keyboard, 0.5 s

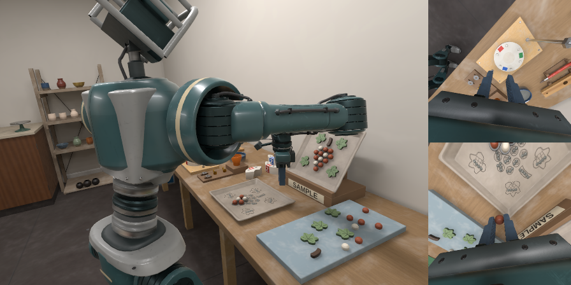R 219 411 864, 0 100 0, 16 0 99, 19. L -160 306 1369, 1 100 0, 53 -1 85, 30. Base. Camera 528, -2 27 96, 100 8 0

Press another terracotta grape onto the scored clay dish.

R> a108 f39 w38 e23 x3
